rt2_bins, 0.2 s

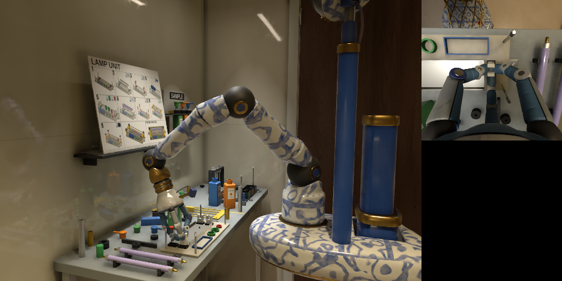R 407 227 45, -38 2 -92, 46 87 -17, 7, tips 0 -13 145, 10 4 145, -10 5 145. Base. Camera -36 1140 430, 35 -93 -8, -94 -35 0

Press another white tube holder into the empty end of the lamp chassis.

0 128 128 124 128 128 128 255 128 128 128 128 128 128 128 128 128 128 128 128
